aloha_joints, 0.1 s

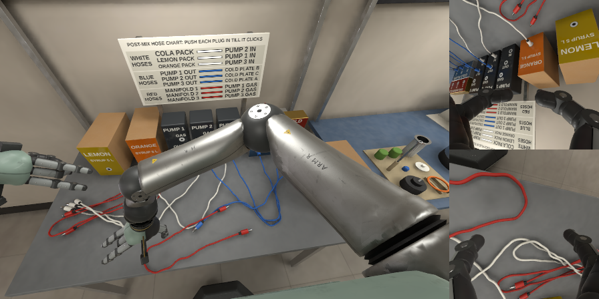R joints 85 -14 -108 91 -57 -7 86, 334 227 106, -4 27 -96, -29 92 27, 105, tips 0 -63 146, 23 102 129, 0 60 147, -23 103 129. L joints 78 100 -72 124 -52 11 -5, 492 390 333, 55 -39 -74, 57 82 0, 25, tips 0 22 129, 23 -101 130, 0 -21 130, -23 -101 131. Torso joints 814. Base. Camera 132 -6 739, 66 -9 -74, -13 -99 0
[1.361, 1.738, -1.261, 2.161, -0.902, 0.190, -0.080, 0.20, 0.000, 0.022, 0.129, 0.023, -0.101, 0.130, 0.000, -0.021, 0.130, -0.023, -0.101, 0.131, 1.482, -0.240, -1.887, 1.585, -0.996, -0.116, 1.496, 0.83, 0.000, -0.063, 0.146, 0.023, 0.102, 0.129, 0.000, 0.060, 0.147, -0.023, 0.103, 0.129, 0.814, 0.000, 0.000, 0.000]

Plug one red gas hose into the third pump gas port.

[1.360, 1.739, -1.262, 2.162, -0.900, 0.189, -0.081, 0.20, 0.000, 0.022, 0.129, 0.023, -0.102, 0.129, 0.000, -0.021, 0.130, -0.023, -0.104, 0.128, 1.514, -0.237, -1.937, 1.575, -0.946, -0.057, 1.327, 0.71, 0.000, -0.057, 0.145, 0.023, 0.103, 0.129, 0.000, 0.049, 0.147, -0.023, 0.103, 0.129, 0.815, 0.000, 0.000, 0.000]
